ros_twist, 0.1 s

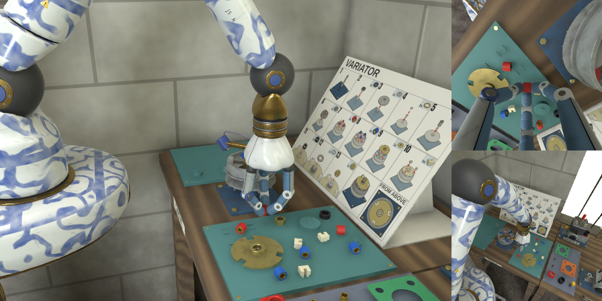R 475 -70 854, 0 0 -100, 95 31 0, 9, tips 0 -14 146, 13 8 146, -7 4 146. Base. Camera 205 -702 1265, 26 88 -40, 96 -29 0

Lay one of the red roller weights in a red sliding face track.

twist: {linear: {x: 0.026, y: 0.086, z: 0.153}, angular: {x: 0.00, y: 0.00, z: 0.67}}
gripper: {position: 0.000}
thumb: {thumb_x: 0.000, thumb_y: 0.000, thumb_z: 0.000}
index: {index_x: 0.000, index_y: 0.000, index_z: 0.000}
middle: {middle_x: 0.000, middle_y: 0.000, middle_z: 0.000}
cmd_vel: {linear: {x: 0.000, y: 0.000}, angular: {z: 0.00}}
